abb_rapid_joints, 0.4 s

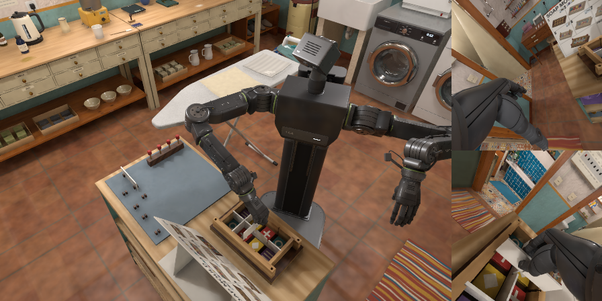R joints 96 43 -109 106 95 -35 -9, 503 -66 947, 3 3 -100, 38 92 4, 0, tips 13 32 104, 20 45 105, 6 45 105, -8 35 48, -18 35 44. L joints 148 90 -124 130 82 -80 40, 418 343 1117, 0 0 -100, -100 0 0, 81, tips 13 10 103, 18 -89 104, 3 -90 105, -11 -90 102, -24 -88 86. Torso joints 725. Base. Camera 1139 77 1936, -66 -29 -70, -38 93 -2
T_ROB_R: MoveAbsJ [95.8,43.1,-109.2,105.8,94.8,-35.0,-9.1], vmax, fine, tool0;
T_ROB_R: g_MoveTo 0.1;
T_ROB_R: Set_thumb [12.7,32.4,104.2];
T_ROB_R: Set_index [19.5,45.3,105.3];
T_ROB_R: Set_middle [5.8,45.1,105.4];
T_ROB_R: Set_ring [-8.0,35.4,48.2];
T_ROB_R: Set_little [-18.1,34.6,43.8];
T_ROB_L: MoveAbsJ [147.7,90.1,-123.7,129.5,81.5,-80.0,40.2], vmax, fine, tool0;
T_ROB_L: g_MoveTo 80.6;
T_ROB_L: Set_thumb [12.7,10.3,103.3];
T_ROB_L: Set_index [17.7,-89.0,104.3];
T_ROB_L: Set_middle [3.3,-89.5,105.3];
T_ROB_L: Set_ring [-10.5,-90.1,102.1];
T_ROB_L: Set_little [-23.6,-87.9,85.7];
Set_torso [724.6];
Set_base [0.0,0.0,0.0];

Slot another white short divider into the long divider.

T_ROB_R: MoveAbsJ [94.2,43.7,-109.3,105.9,93.7,-32.9,-10.2], vmax, fine, tool0;
T_ROB_R: g_MoveTo 0.0;
T_ROB_R: Set_thumb [13.6,40.1,101.5];
T_ROB_R: Set_index [18.8,41.8,104.1];
T_ROB_R: Set_middle [5.3,41.0,103.5];
T_ROB_R: Set_ring [-8.1,35.5,48.1];
T_ROB_R: Set_little [-17.7,34.2,44.1];
